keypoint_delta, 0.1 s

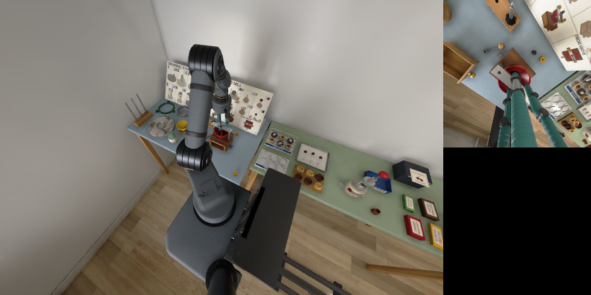R 3 674 627, 1 100 0, 48 -1 88, 35. Camera 847, 0 83 56, 100 0 0

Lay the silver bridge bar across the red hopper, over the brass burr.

R500500498504501508496501493
